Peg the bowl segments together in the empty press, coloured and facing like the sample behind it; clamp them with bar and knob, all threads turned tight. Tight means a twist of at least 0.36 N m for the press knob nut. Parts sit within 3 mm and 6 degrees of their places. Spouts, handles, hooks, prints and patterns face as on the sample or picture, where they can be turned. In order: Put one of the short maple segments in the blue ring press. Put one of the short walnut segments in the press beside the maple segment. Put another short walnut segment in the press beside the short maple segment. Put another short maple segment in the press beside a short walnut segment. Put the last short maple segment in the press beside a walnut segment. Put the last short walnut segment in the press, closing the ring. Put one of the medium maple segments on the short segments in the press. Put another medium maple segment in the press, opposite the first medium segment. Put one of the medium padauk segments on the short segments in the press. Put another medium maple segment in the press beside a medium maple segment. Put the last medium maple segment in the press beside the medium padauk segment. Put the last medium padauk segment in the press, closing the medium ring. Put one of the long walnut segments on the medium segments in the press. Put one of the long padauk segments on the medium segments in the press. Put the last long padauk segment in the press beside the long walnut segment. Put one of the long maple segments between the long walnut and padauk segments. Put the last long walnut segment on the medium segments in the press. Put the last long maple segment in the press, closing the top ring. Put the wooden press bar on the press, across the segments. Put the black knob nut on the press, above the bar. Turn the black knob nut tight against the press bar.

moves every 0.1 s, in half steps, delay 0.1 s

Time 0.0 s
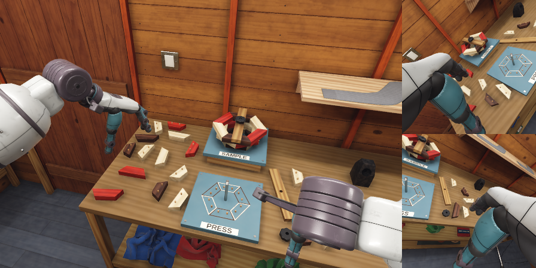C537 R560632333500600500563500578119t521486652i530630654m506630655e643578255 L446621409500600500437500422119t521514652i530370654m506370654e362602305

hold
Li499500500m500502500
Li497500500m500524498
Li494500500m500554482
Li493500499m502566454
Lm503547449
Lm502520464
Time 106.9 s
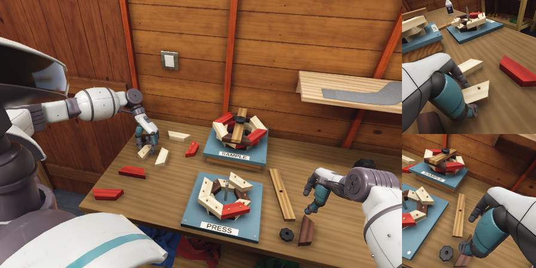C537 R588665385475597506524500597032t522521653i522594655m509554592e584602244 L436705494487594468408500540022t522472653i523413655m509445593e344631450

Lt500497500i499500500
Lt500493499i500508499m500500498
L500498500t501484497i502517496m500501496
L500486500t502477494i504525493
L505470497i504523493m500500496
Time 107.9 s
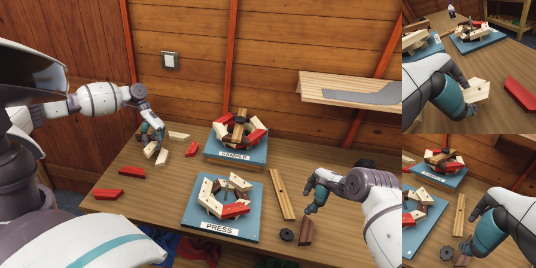C537 R588665385475597506524500597032t522521653i522594655m509554592e584602244 L448693486487594469407500538018t521470653i523417655m509446584e344628451

L585470441500496500500
L585472441500496498500t503475493m500500497e531500510
L585472441498496498500m500499498e535498511
L584472443498494498500
L585476441m500498498
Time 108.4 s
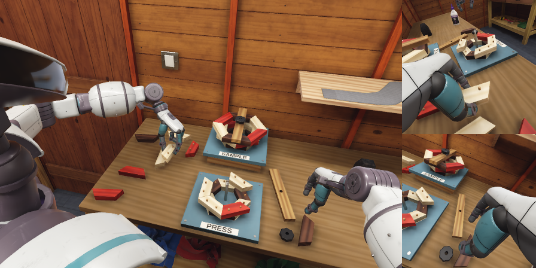C537 R588664385475597506524500597032t522521653i522594655m509554592e584601244 L471684470488594468406500535018t521470653i523417655m509445580e352628453

L587474441500496500500
L586472443500496500500e550502514
L585474441500496498500e553500512
L585474441500494498500e557502511
L585472441e562502508
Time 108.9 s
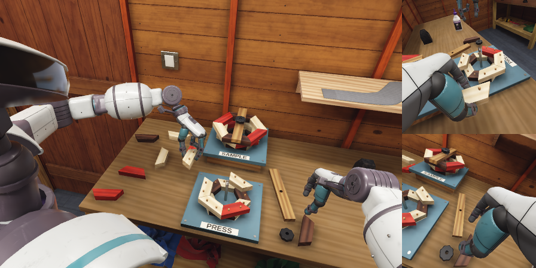C537 R588665385475597506524500597032t522521653i522594655m509554592e584602244 L495678453489594468405499531019t521470653i523417655m509444578e366630457

L585474441500496500500e566502507
L585474441500496498500e568500507
L585474441500494498500e568498505
L585476441e573500502
L584474443500496498500e577496501
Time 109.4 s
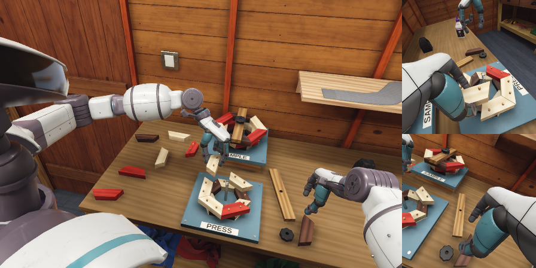C537 R588665385475597506524500597032t522521653i522594655m509554592e584602244 L518671437490594467404499527019t521470653i523417655m509444578e385630458

L587484441500496498500e578498497
L587494439500494500500e581502493
L585510441e578508486
L577532448500496498500e570518483
L559556458e550530481
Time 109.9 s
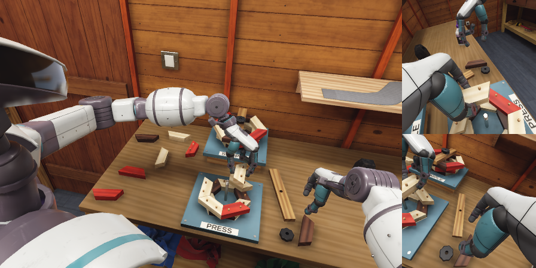C537 R588665385475597506524500597032t522521653i522594655m509554592e584602244 L541670421491594467403499523019t521470653i523417655m509444578e407630457

L538572473500498498500e530536481
L518562489
L506542499500498498500
L498524500
hold
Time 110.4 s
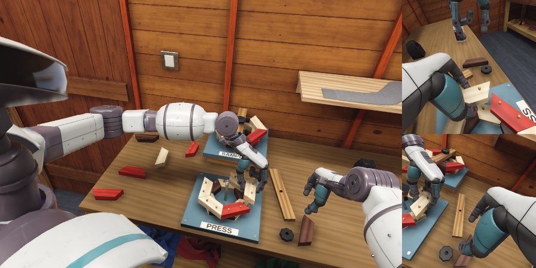C537 R588665385475597506524500597032t522521653i522594655m509554592e584602244 L549684416492594467402499522019t521470653i523417655m509444578e415637452

hold
hold
L500510502
L500518502500502502500
L500520502
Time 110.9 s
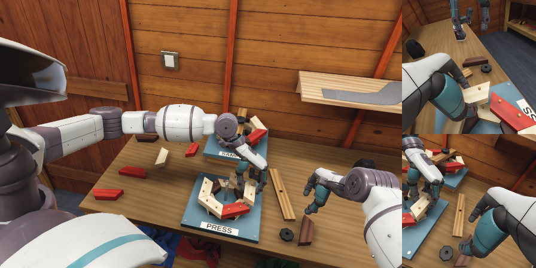C537 R588665385475597506524500597032t522521653i522594655m509554592e584602244 L549686416492594467402500522019t521470653i523417655m509444578e415638452

L498520502
L496520501
L494516501t504475493
L493508503
L493506503
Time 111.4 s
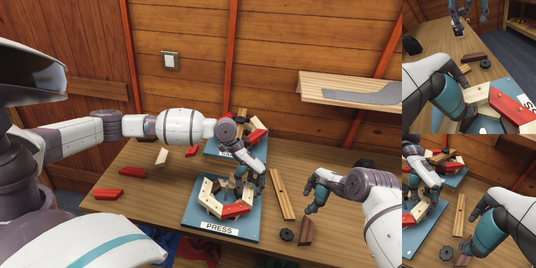C537 R588665385475597506524500597032t522521653i522594655m509554592e584602244 L547691416491594467403499522019t522470653i523417655m509444578e415641451

L496506501
L500506500
L502506500
L500508500
L500510500
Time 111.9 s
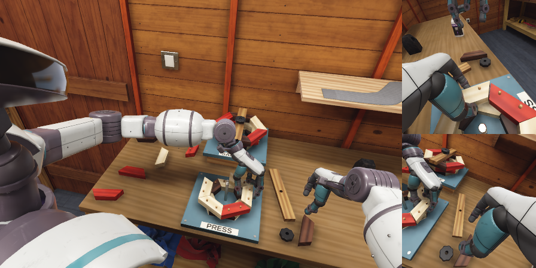C537 R588665385475597506524500597032t522521653i522594655m509554592e584602244 L547692416491594467403499523019t522470653i523417655m509444578e414641451

L500514500
L500514500
L500512500
hold
hold
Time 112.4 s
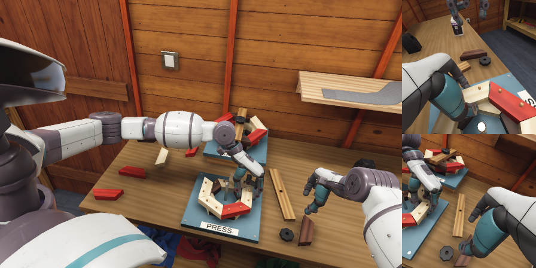C537 R588665385475597506524500597032t522521653i522594655m509554592e584602244 L547694416492594467403499522019t523470653i523417655m509444578e414643450

R502498500500506500500 Lt501487497i502512497
R504498499500512502500 Lt501500500i500501500
R505502497500520502500 L498504502t500501500i500499500
R505508497502528500500 L498502500
R505512495502534500500 L500498500i500500499
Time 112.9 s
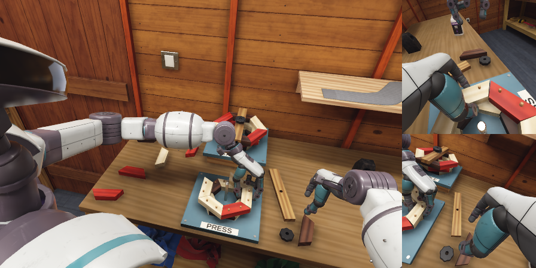C537 R588665384475596509535500594032t522521653i522594655m509554592e584602242 L547695416491594467403499522022t523472653i523415655m509444578e414643450

R505514493502538500500 L500492500t500501500i500499500
R503518493500538500500 L500480500t499505500i499495500m500500501
R503518494500538500500 L497468504t499508500i499491500m500501506e498478510
R505518497502538500500 L482454517502502500500t499506500i499493500m500502509
R505522495502538502500 L465446534504502499500t499502500m500502509
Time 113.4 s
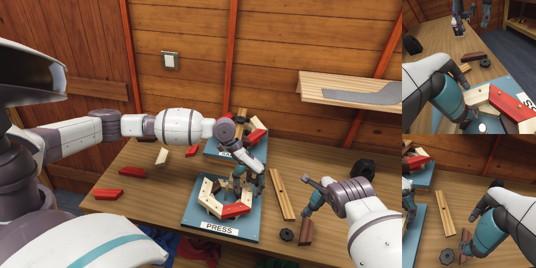C537 R590669383479596518565500576032t522522653i522594655m509554592e582602239 L546689417491594468403499523031t522478653i522408655m509445582e414640451

R503522494502538502500e501504504 L445456553507502497500m500500507
R503520496502538500500 L428476568509502498500m500500505
R503520496500536498500 L422488577509504498500m500500504
R503522496500536500500 L424492577509504498500e426480512
R503524494502538500500 L428494578510504500500e431476511
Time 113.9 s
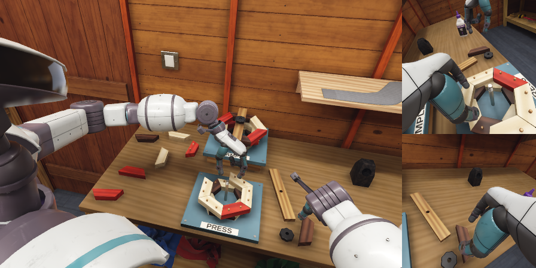C537 R591675382485595526587500549032t522522653i522594655m509554592e583605240 L529681434494597475403500525032t521478653i521406655m509446592e398634456

R503522494502538500500 L433492583510502500500e437478508
R503524494500538500500 L437494586511502498500e444484506
R505522497500538500500 L440492588511504498500e449484502
R503524496500538500500 L444492591511504498500e457484502
R503526496500538500500 L450494592511504498500e465484501
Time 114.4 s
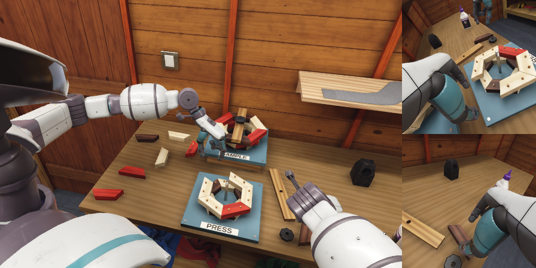C537 R593681381495595532599500515032t522522653i522594655m509554592e584609246 L512679458495599485404500528032t521478653i521406655m509446593e381629459

R503526496500538500500 L453496595511502498500e473486501
R502526498500538500500 L459492598511502498500e479486502
R503528496500538500500 L460494600511502498500e487488502
R503532496500536500500 L465500599511504498500e496494501
R502528498500534498500 L469514596511502498500e502498500
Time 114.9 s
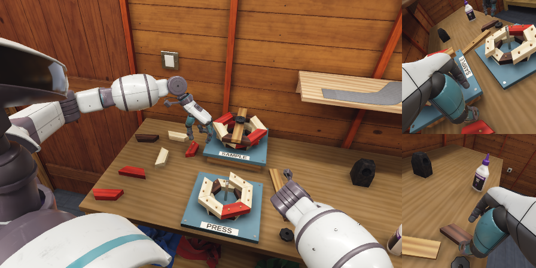C537 R594688380506594533598501479032t522522653i522594655m509554592e585615256 L500678485498600494405500530032t521478653i521406655m509446593e373626459

R501534496500532498500 L474544585511502498500e507510497
R500532498500524500500 L481572557e509524496
R502524500500514500500 L490580533504500499500e509530494
R502514498498508500500 L495568513504500501500
L499542504
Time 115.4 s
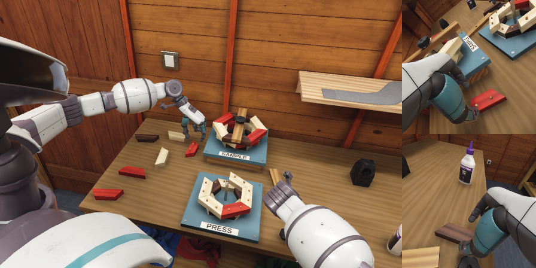C537 R595696379514594531591500458032t522522653i522594655m509554592e585621265 L495693502500600499405500532032t521478653i521406655m509446593e375630458

L500518500
hold
L500502498
hold
hold
hold
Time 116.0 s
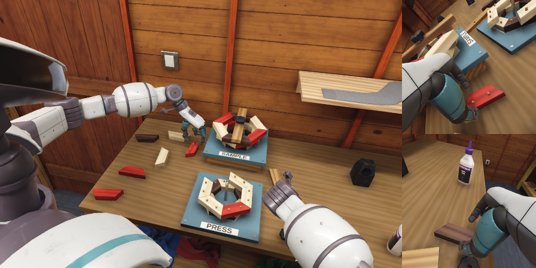C537 R595696379514594531591500458032t522522653i522594655m509554592e585621266 L495696502499600501405499532032t521478653i521406655m509446593e376632457

hold
L500498498
hold
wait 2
L499510496t500498500i500501500
L498518491t500494499i500505499m500500499
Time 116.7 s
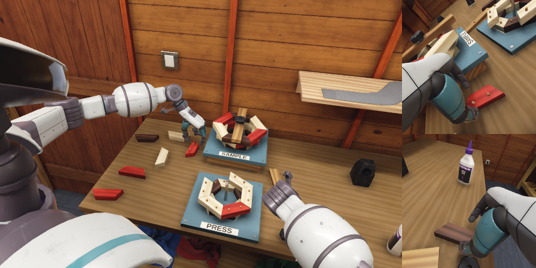C537 R595696379514594531591500458032t522522653i522594655m509554592e585621266 L495696502499600501405499532032t521478653i521406655m509446593e376632457

L496526489t500499500i500501500m499500500
L496528489t500495500i500505500m500500499
L496528489t500502500i500499500m500500501
L498522491i500499500
L499512496
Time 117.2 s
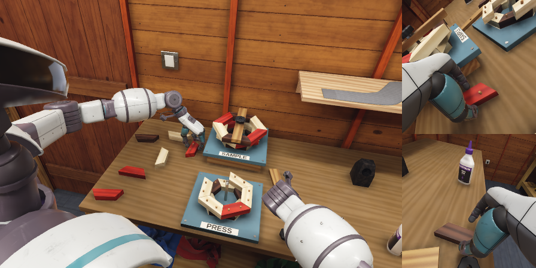C537 R595696379514594531591500458032t522522653i522594655m509554592e585621266 L494703499499600501405499532027t522475653i522409654m509446593e374635456

hold
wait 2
Lt500497500i500503500
L500502500t500495500i500504500
Li500504500
Lt500496500i501504500
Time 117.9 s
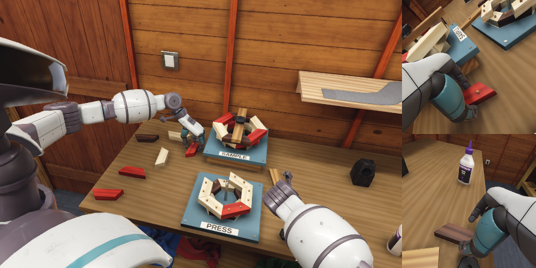C537 R595696379514594531591500458032t522522653i522594655m509554592e585621266 L494704498499600501405499532024t521473653i522411655m509446593e374636456

Lt500497500i501504500
Lt500497500i501504500
Lt500501500i499500500
L500498500t500492499i500508499m500500498
L500486500t501483496i502517496m500501496
L500470500t502476494i504523493
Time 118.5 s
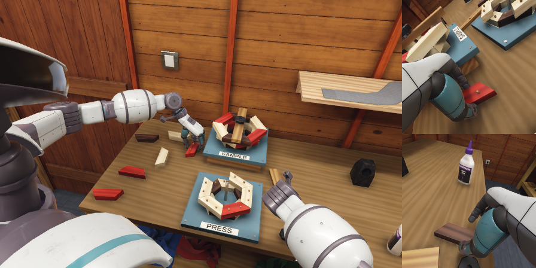C537 R595696379514594531591500458032t522522653i522594655m509554592e585621266 L494704498499600501405499532019t521470653i522415655m509446592e374636456

R500500500 L503446496500502500500m500500496e496472509
L506426489500506500500t502476494i503524493m500500496e496466511
L514416470500514500500i503523493m500500496e504468511
L524426450498522500500m500500496e515476509
L533450435498530500500
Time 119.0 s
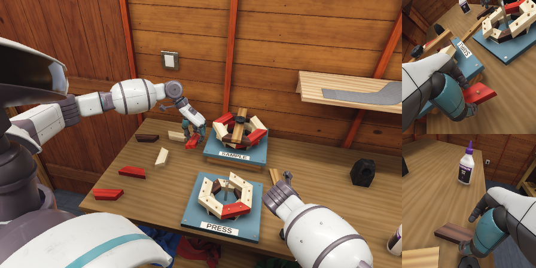C537 R595696379514594531591500458032t522522653i522594655m509554592e585622266 L496687494500600501408499539017t521469653i523416654m509447585e373629458

L536476428500534502500t503475493m500500496
L539494424500536502500
L541496424500536500500m500499497
L539500424498534500500e547504501
L537500422498534502500
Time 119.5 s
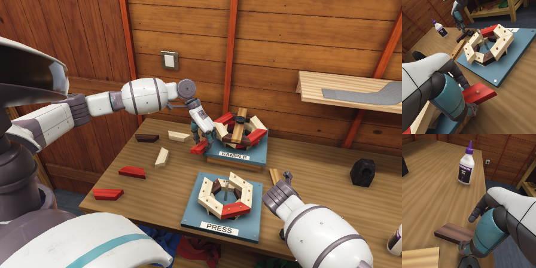C537 R595696379514594531591500458032t522522653i522594655m509554592e585621266 L506682474500600501425499566018t521469653i523416654m509446580e382629459

L537498424500536500500m500499498
L539502422500536500500
L539502422500536500500
L539500424500534500500e560502495
L536502430500532502500e558500495
